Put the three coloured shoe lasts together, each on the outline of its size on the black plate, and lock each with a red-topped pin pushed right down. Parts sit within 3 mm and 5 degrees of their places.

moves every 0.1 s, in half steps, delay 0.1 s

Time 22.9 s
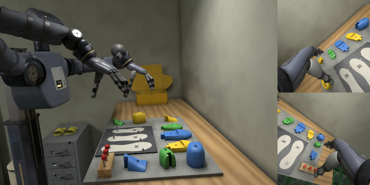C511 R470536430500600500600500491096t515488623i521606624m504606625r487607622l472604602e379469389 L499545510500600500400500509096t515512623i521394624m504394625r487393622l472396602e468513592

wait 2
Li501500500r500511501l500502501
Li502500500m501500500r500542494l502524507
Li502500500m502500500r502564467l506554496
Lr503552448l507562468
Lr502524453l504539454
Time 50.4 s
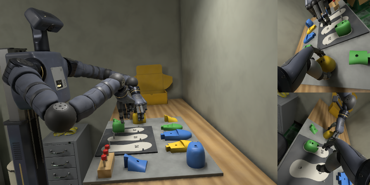C511 R480579491502600496532503595065t515507624i524587625m507587626r490540566l479539559e432547404 L493593544500600500466500594061t515491625i524416626m507414626r490459566l479461560e440535631

R572496421495548494500t500495500i500505500m500505500 Lt500491500i500511500m500512500
R572496421495546496500 L500500500t500501500i500501500m500506500
R574496420495546496500t500495500i500505500m500505500 Lt501487498i499506499m499505498r500500498l500500499
R574496420493546494500 Lt502472494i499512497m499510496r500500497l500500497
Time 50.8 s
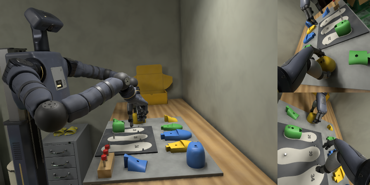C511 R496578473503600492563505577075t515502625i524592625m507592626r490540566l479539559e428544399 L493593543500600500466500594052t515489625i524422626m507421626r490460566l479461560e440535631

R572498421493546494500 Lt503462490i498516497m499514495l501500497
R572496421495546494500 Li499517497m500516496r500500497
R572496419495546494500e508486500 Lt502464490i498520496m500519495r500500497l501499498
R572496419495546496500 Ll501500498
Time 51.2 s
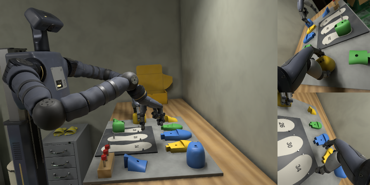C511 R511577455503599487586504551080t515499624i524594625m507594626r490540566l479539559e429542399 L493594544500600500466500594049t516485624i524422625m506421625r490460562l479461556e440535631

R572496421495546496500 Lr500500497l500500498
R571498423493546494500 Lr500500497l500500498
R574496422493546494500
R574496422495546494500 Lt503464490r500499497l500499498
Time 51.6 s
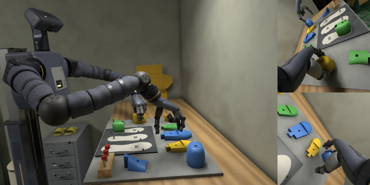C511 R527577437500599483598503518080t515499624i524594625m507594626r490540566l479539559e434540402 L493594544500600500466500594049t515485624i524422625m506421625r490460559l479460554e440535631

R574496422495546494500
R568498426493544496500
R552508445495532496500 Lr499499499l500499499
R533518466497520497500
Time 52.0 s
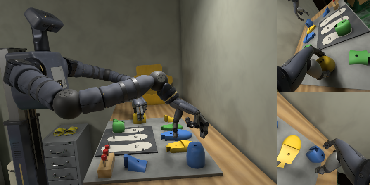C511 R541577421496598480599501487080t515499624i524594625m507594626r490540566l479539559e442538410 L493594544500600500466500594049t515485624i524422625m506421625r490459557l478459552e440535630

R515514486497510497500
R505506497 Lr500499499l500499499
hold
hold
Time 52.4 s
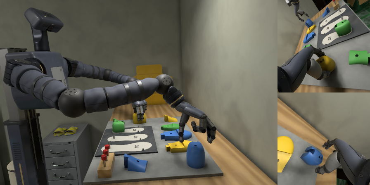C511 R543579419497598479598500482080t515499624i524594625m507594626r490540566l479539559e443538412 L493594544500600500466500594049t515485624i524422625m506421625r490458556l478458551e440535630

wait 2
L498498501
L495496503
L493494502
L493494502
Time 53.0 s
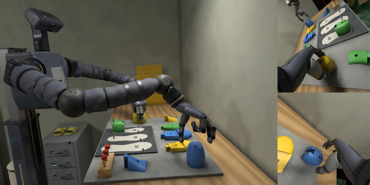C511 R543579420497598479598499482080t515499624i524594625m507594626r490540566l479539559e443538412 L492593544500600500466500594049t515485624i524422625m506421625r490458556l478458551e440535631

hold
hold
hold
L500476500
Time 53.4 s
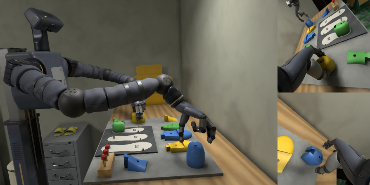C511 R543579420497598479598499482080t515499624i524594625m507594626r490540566l479539559e443538412 L491593544500600500466500594049t515485624i524422625m506421625r490458556l478458551e440534631

L499450498
L496424493e508468502
L493412483500502500500e513464500
L480430454500506500500
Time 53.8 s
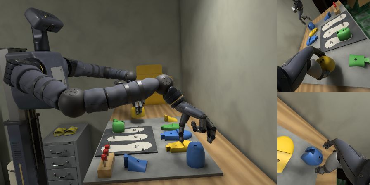C511 R543579420497598479598499482080t515499624i524594625m507594626r490540566l479539559e443538412 L491578542501600500467500594049t515485624i524422625m506421625r490458556l478458551e441529632

L466460425500512500500
L459484408501514498500
L457494406501514498500
L455498405501514498500
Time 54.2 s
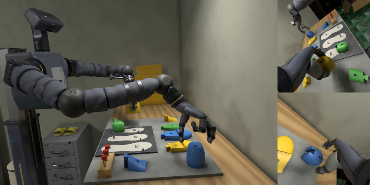C511 R543579419497598479598499482080t515499624i524594625m507594626r490540566l479539559e443538412 L482573525501600501476500597049t515485624i524422625m506421625r490458556l478458551e450529623

L455498405499514498500e549504435
L455498405499514498500
L457498406501514498500
L457498406500514500500
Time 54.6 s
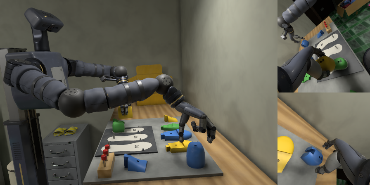C511 R543579420497598479598499482080t515499624i524594625m507594626r490540566l479539559e443538412 L473573504503600500486500599049t515485624i524422625m506421625r490458556l478458551e460531607

L457500408498514499500
L459504415499514498500
L465512427501512498500
L480526456
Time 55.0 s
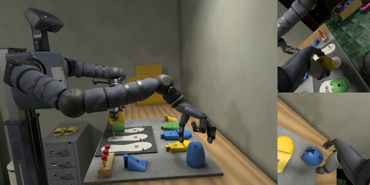C511 R543579419497598479598499482080t515499624i524594625m507594626r490540566l479539559e443538412 L464575486504600500496500600049t515485624i524422625m506421625r490458556l478458551e466533589

L493538483
L498526499498500499500
R499498502
hold
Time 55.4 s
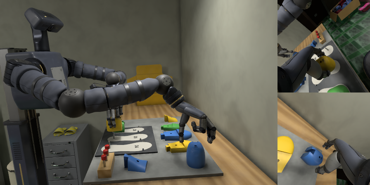C511 R543579420497598479598499482080t515499624i524594625m507594626r490540566l479539559e443538412 L463580484504600500497500600049t515485624i524422625m506421625r490458556l478458551e466537587

hold
L500500500
L500504500499500502500
L502508499499502504500
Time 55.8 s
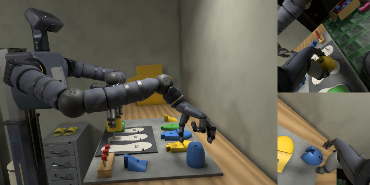C511 R543579419497598479598499482080t515499624i524594625m507594626r490540566l479539559e443538412 L463580483503600500497500600049t515485624i524422625m506421625r490458556l478458551e466537587

L501510498
L501510498
L500508500e501498498
L500508500e501498498
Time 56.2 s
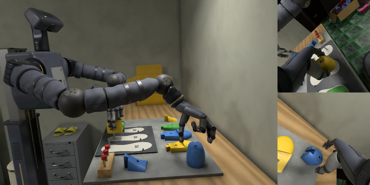C511 R543579419497598479598499482080t515499624i524594625m507594626r490540566l479539559e443538412 L463583483502600500498501600049t515485624i524422625m506421625r490458556l478458551e466538587

L500508500
L498510501
L498510499
L500510500t504463490i497520496r500499500
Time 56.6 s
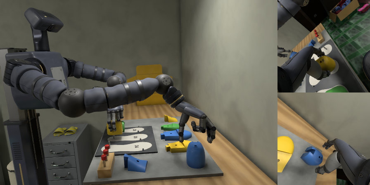C511 R543579420497598479598499482080t515499624i524594625m507594626r490540566l479539559e443538412 L463585483502600500498501600049t515485624i524422625m506421625r490458556l478458551e465539587

L500510500
L500510500
L500510500
L500510500
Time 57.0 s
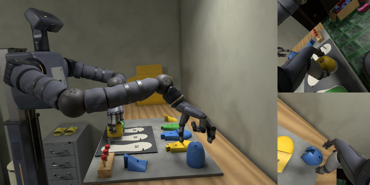C511 R543579420497598479598499482080t515499624i524594625m507594626r490540566l479539559e443538412 L463587483502600499498501600049t516486625i523422625m506421625r490457556l478458551e465540587

L500510500
L500508500
L500508500
L498508499
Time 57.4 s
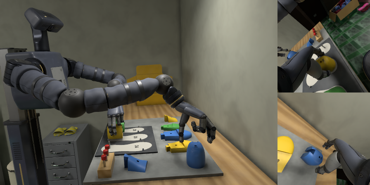C511 R543579420497598479598499482080t515499624i524594625m507594626r490540566l479539559e443538412 L463590483502600500498501600049t516486625i523422625m506421625r490457556l478458551e464541587

L498510499
L500510500
hold
hold
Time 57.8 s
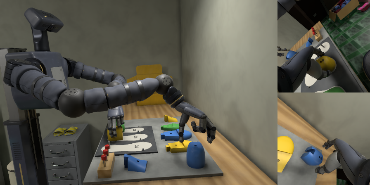C511 R543579420497598479598499482080t515499624i524594625m507594626r490540566l479539559e443538412 L463591483502600499498501600049t516486625i523422625m506421625r490457556l478458551e464542587

Lt501472494i498515498m500513497
Lt500490499i499505499m500505499
Lt500501500i500499500m500499500
Lt500502500i500498500m500498500
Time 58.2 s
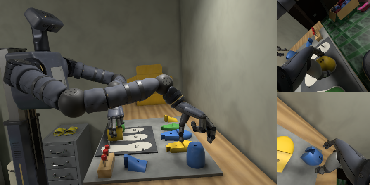C511 R543579420497598479598499482080t515499624i524594625m507594626r490540566l479539559e443538412 L463591483502600500498500600051t516487625i523421625m506420625r490457556l478458551e464542587

Lt500503500i500497500m500497500
Lt500504500i500496500m500496500
Lt500506500i500494500m500494500r500502503l501502503
Lt500503500i500497500m500497500r500503504l501503504
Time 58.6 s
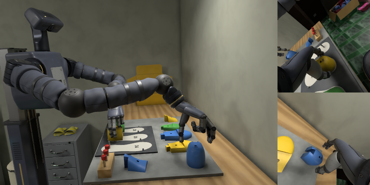C511 R543579420497598479598499482080t515499624i524594625m507594626r490540566l479539559e443538412 L463592483502600499498501600060t516491625i523416625m506416625r490457557l478458551e464542587

Lr500502507l500501504
Lt499499500m500501500l500501502
Lr500500504l500500502
hold
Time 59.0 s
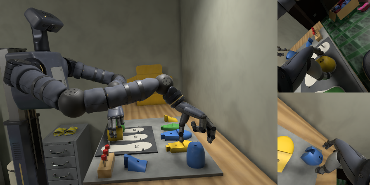C511 R543579420497598479598499482080t515499624i524594625m507594626r490540566l479539559e443538412 L463592483502600499498501600062t515492625i523415625m506415625r490460564l478460556e464542587

Lt500499500r500500502l500500502
R500504500 L500496500r500500502
R500522500 L500478500l500500502
R500542500t500501500 L501454502
R500550500e499512504 L513434519500498500500
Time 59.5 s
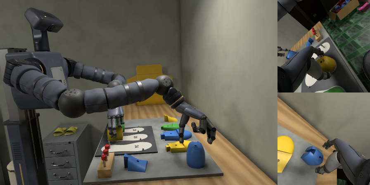C511 R543582420497598479598500482080t515499624i524594625m507594626r490540566l479539559e442540413 L463588483502600499498501600062t515492625i523415625m506415625r490460566l478460558e465540587

R499546502t500503500i500497500m500498500 L526430537501494502500l501500501
R498536501t500507501i500496501m499496500r500500499 L543450559501490502500
R498526501t500503500i500497500m500497500r500501500 L556476577500486500500
R500512500t500509500i500491500m500490500 L562488585500486500500l500501501e473484575
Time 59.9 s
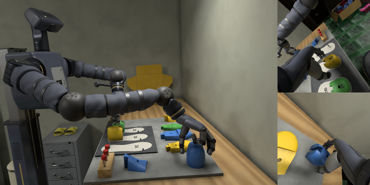C511 R542591419497598479598500482073t515503625i524591626m506592626r490540566l479539559e442542413 L470576493502600500492500600062t515492625i523415625m506415625r490460566l479460559e463534598

Rt500509499i500491499m500488499r500500501 L564490586500486500500e473478569
Rt500509500i500490500m500488500 L563490583500484500500
R500500500t500499500i500498500m500492500 L562492585499484502500
Rt500512499i499495500m500495499r500500498l500500499 L562490585499486502500
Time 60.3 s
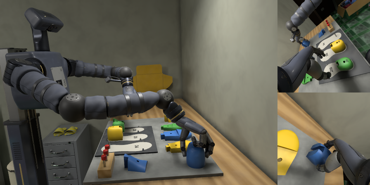C511 R543592420497598479598499482059t515509625i524583626m506582626r490540566l479539559e442543413 L484574511501600500481501598062t515492625i523415625m506415625r490460566l478461560e457530613

Rt501527496i499489499m500490497r500500497l500500497 L562490585502486501500
Rt503539492i499484498m499486496 L563490583502484501500
Rt503536492m499484496r500500497l501501498 L563488583500484500500
Rt503538491i498480497m500481495r500500497l501501498 L563490583500486500500
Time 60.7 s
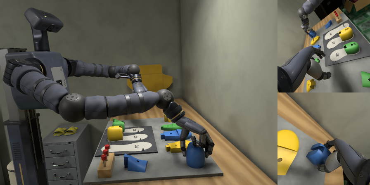C511 R543592420497598479598499482055t515511624i524583625m506581625r490540564l478540557e442543413 L498572529501600500470500595062t515492625i523415625m506415625r490460566l478461560e451529622

Rl501501498 L562490585500486500500e480488525
Rr500500497l500500498 L562492585500484500500e483484522
Rr500500497l500500498 L563490583500484500500
L561490583502486501500
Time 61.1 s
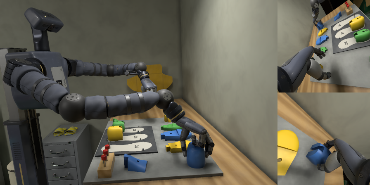C511 R543592420497598479598499482055t515512624i525583625m506581625r490540560l479540554e442543414 L512570548500600499459501591062t515492625i523415625m506415625r490460566l478461560e447526626

Rr500501497l500501498 L558492580502486501500
L544504561500488500500
L526516537500492500500
L512514516
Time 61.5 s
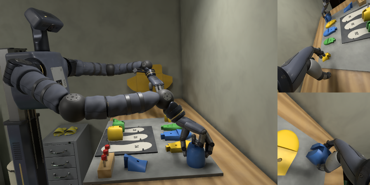C511 R543592420497598479598499482055t515512624i525583625m506581625r490541557l478541552e442543414 L523570563500600499451500587062t515492625i523415625m506415625r490460566l478461560e447526627

Ri497479497r499501499l500500499
hold
hold
R498478501r500502499
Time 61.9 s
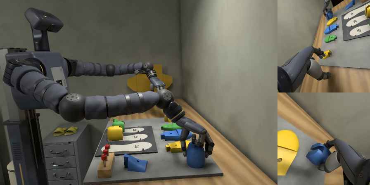C511 R543592420497598479598499482055t515512624i524583625m506581625r490542556l478541551e442543414 L524571564500600500450500587062t515492625i523415625m506415625r490460566l478461560e447527627

R493458504502502501500
R464454516502518501500
R433464530500534500500
R415476539501542498500
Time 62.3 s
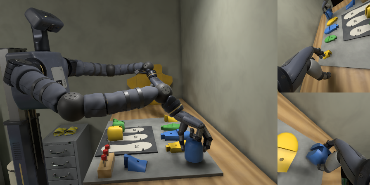C511 R537586422494598480597500474055t515512624i524583625m506581625r490543556l478541551e439542410 L524571564500600500450500587062t515492625i523415625m506415625r490460566l478461560e447527627

R409482540501546498500
R408486541500548500500
R408488541502548501500e494512500
R408488543502546501500
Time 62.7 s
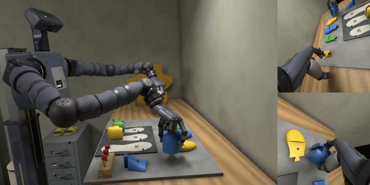C511 R518582431490598483582499443055t515512624i524583625m506581625r490543556l478541551e436546407 L524571564500600500450500587062t515492625i523415625m506415625r490460566l478461560e447527627

R408488541500544500500
R422488537500538500500e508484500
R436490531502532501500e522424482
R442490526501532502500e528392477
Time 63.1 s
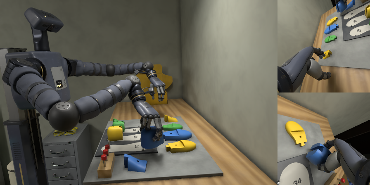C511 R500580440487598487562498422055t515512624i524583625m506581625r490543556l478541551e437541406 L524571564500600500450500587062t515492625i523415625m506415625r490460566l478461560e447527627

R429490529501536502500e528386490
R414488535502542501500e528386504
R407486537502548501500e526400516
R407486539502548501500e522422523 Le500502500
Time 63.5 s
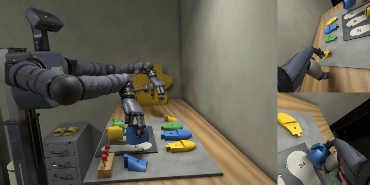C511 R484578447485599493538499408055t515512624i524583625m506581625r490543556l478541551e443518406 L524571564500600500450500587062t515492625i523415625m506415625r490460566l478461560e447527627

R407486539500546500500e520440525 Le500502500
R409488538499546502500e517448526
R433502530501536502500e514460523
R461520520501520502500e512476522 L500500500
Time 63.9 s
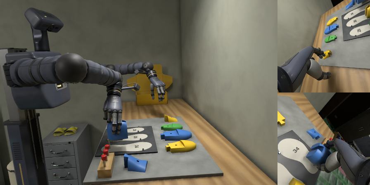C511 R465576456484599498506499400055t515512624i524583625m506581625r490543556l478541551e446507411 L524571564500600500450500587062t515492625i523415625m506415625r490460566l478461560e447527627

R481520509501510502500e507490512
hold
hold
hold
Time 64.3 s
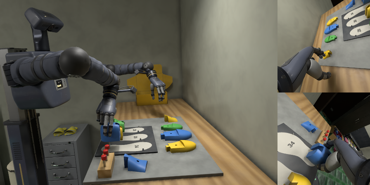C511 R461579457483598500499500400055t515512624i524583625m506581625r490543556l478541551e447506413 L524571564500600500450500587062t515492625i523415625m506415625r490460566l478461560e447527627

hold
R498502499t504537491m500483496
R498508499500504500500e501492502
R498510499e503486509
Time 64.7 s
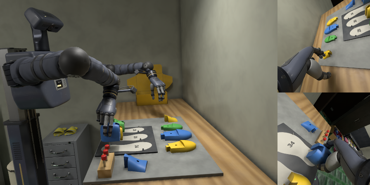C511 R461580457482598500499500400055t515512625i524583625m506581625r490543556l478541551e447506413 L524571564500600500450500587062t515492625i523415625m506415625r490460566l478461560e447527627

R498508501e503486505
R498508501e503490505
R500508500e503488509
R500510500e503488509
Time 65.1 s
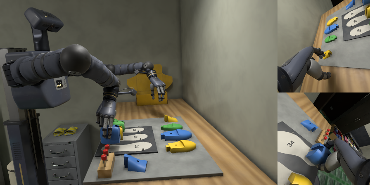C511 R461582457482598500498500400055t516512625i524583625m506580625r490543556l478541551e448503415 L524571564500600500450500587062t515492625i523415625m506415625r490460566l478461560e447527627

R500510500e503490509
R500508500e503494505
R500508500e503502505
R498510499e501506498
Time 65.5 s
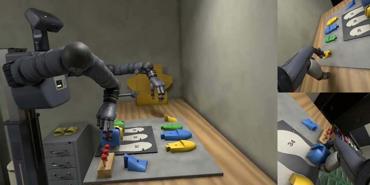C511 R461585457482598500498500400055t516512625i524583625m506580625r490543556l478541551e449502416 L524571564500600500450500587062t515492625i523415625m506415625r490460566l478461560e447527627

R500510500e501506498
R500510500e501504498
R500510500e502504501
R500510500
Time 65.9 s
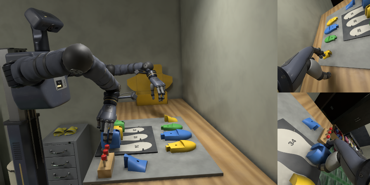C511 R461588457482598500498500400055t516512625i524583625m506580625r490543556l478541551e449504416 L524571564500600500450500587062t515492625i523415625m506415625r490460566l478461560e447527627

R500510500
R500510500
R500508500
R498506499
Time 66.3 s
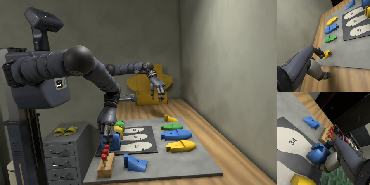C511 R461590457482598500498500400055t516512625i524583625m506580625r490543556l478541551e450505417 L524571564500600500450500587062t515492625i523415625m506415625r490460566l478461560e447527627

hold
hold
R500498500
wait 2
Rt502537491i497479497m501483496
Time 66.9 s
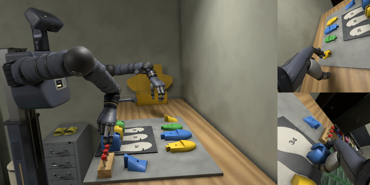C511 R461590457482598500498500400055t516512625i524583625m506580625r490543556l478541551e450505417 L524571564500600500450500587062t515492625i523415625m506415625r490460566l478461560e447527627

R500500500t501527495i497485498m501488497
Rt500508500i499496500m500496500
Rt500499500i500501500m500501500
Rt500498500i500502500m500502500
Rt500498500i500504500m500504500
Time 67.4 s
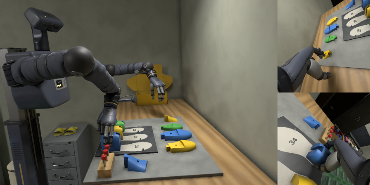C511 R461590457482598500498500400059t515509625i524585625m506582625r490543556l478541551e450506417 L524571564500600500450500587062t515492625i523415625m506415625r490460566l478461560e447527627

Rt500496500i500504500m500504500
Rt500493500i500506500m500507500r500499502l501498503
Rt500496500i500502500m501504500r500498506l501498505
Rt500499500i500499500r500498504l500499504
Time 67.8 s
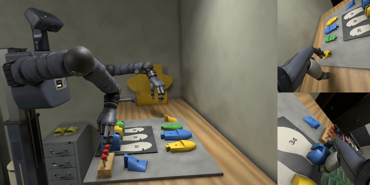C511 R461590457482598500498500400071t515503625i524590626m506588625r490542558l479540553e450506417 L524571564500600500450500587062t515492625i523415625m506415625r490460566l478461560e447527627

Rt500502500i500498500r500498506l500499502
Rr500499505l500500502
hold
hold
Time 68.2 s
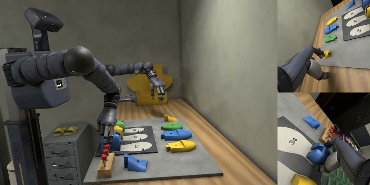C511 R461590457482598500498500400068t515505625i524588626m507588625r490540565l478539557e450506417 L524571564500600500450500587062t515492625i523415625m506415625r490460566l478461560e447527627

R500476500r500500501l500500502 L500482494500502500500
R501450498502498501500r500500501 L502472480500506500500
R509434492502492499500 L507490450500516500500
R518434482501482498500l501500501e478444483 L509518421500526500500
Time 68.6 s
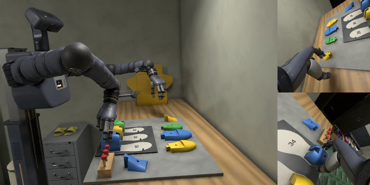C511 R462581457483599501500501400068t515505625i524588626m507588625r490540566l478539558e447500414 L525568559500600500455500589062t515492625i523415625m506415625r490460566l478461560e450526623

R531454472503464497500l501500501e473450477 L511534407500530500500
R540476464504448495500e467468465 L512536405500530500500
R544490457504442493500e459484450 L512534405500530500500
R545494455504442493500e452492444 L512534405501532498500
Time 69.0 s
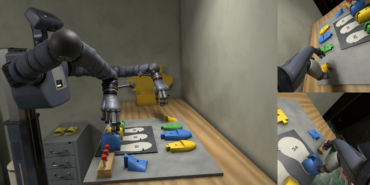C511 R470575449487599498534503406068t515505625i524588626m507588625r490540566l479539559e440493407 L527575538499600500476500597062t515492625i523415625m506415625r490460566l478461560e460530607

R547492456506442493500e445498440 L512534405501532498500
R549494456506440493500e439506438 L512534405500530500500
R549494456505440491500e432518434 L511532407500530500500
R547494454505440491500e424538431 L512534412501528498500
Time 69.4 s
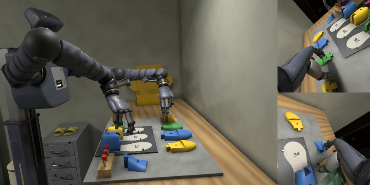C511 R480573440493600497571503430068t515505625i524588626m507588625r490540566l479539559e427494394 L529583518499600500500500600062t515492625i523415625m506415625r490460566l478461560e467533585

R547494454505442491500e423538437 L509534436499520498500
R548494452507442492500 L505532464500512500500
R547492456506440493500 L502520488
R548494458504440495500
